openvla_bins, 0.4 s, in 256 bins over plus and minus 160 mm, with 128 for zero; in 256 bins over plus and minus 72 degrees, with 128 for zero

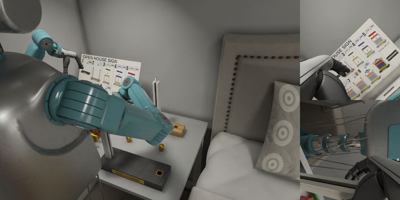R -213 108 1023, -53 52 67, -41 53 -74, 46, tips 15 16 124, 24 77 126, 7 77 126. L -381 -141 1136, 6 83 55, -42 52 -74, 96, tips 15 12 123, 21 -106 124, 4 -106 125. Base. Camera 1613, -6 -83 -55

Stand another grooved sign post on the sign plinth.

135 120 119 128 128 128 128 128 129 128 128 128 128 128 128 128 128 128 128 128 128 128 255 128 128 128 128 128 128 128 128 128 128 128 128
